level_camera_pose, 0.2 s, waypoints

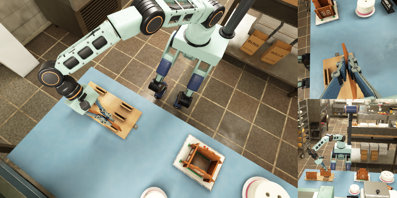R -139 653 172, 50 81 -31, -53 0 -85, 6. Base. Camera 819, 5 92 39, 100 -5 0
R465663293550581469447500415006 B500500500

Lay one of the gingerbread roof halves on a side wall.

R468662292551580468444502417000
